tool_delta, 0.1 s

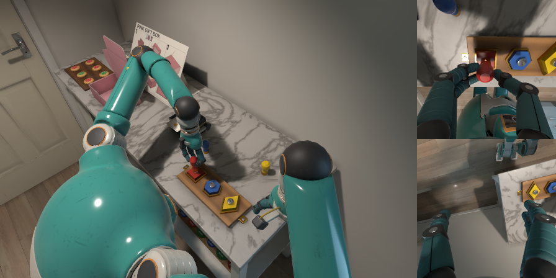R 128 561 254, 0 100 0, -52 0 85, 126, tips 0 -75 146, 12 74 147, -12 74 147. L -90 736 607, 0 100 -1, 64 -1 -77, 22, tips 0 19 145, 12 -19 146, -12 -20 146. Base. Camera 1702, -4 72 69, 100 6 0

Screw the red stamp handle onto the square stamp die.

R500500500i500500500m500500500 L499500501500500556485t500485495i500511497m500511496 B500500500
